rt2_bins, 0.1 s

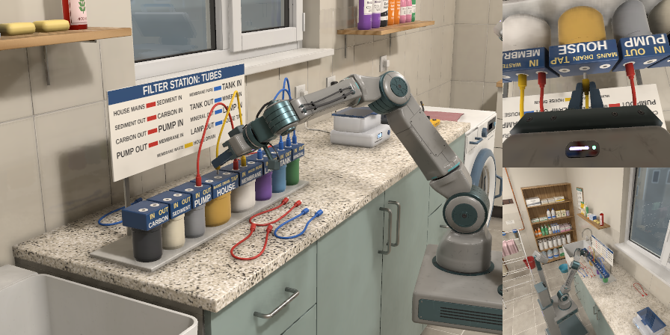R 666 274 1078, 80 -15 -58, 20 98 2, 13. Base. Camera 5 1840 1523, 33 -91 -26, -94 -34 -2

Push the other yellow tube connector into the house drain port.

0 128 128 126 128 128 128 255 128 128 128
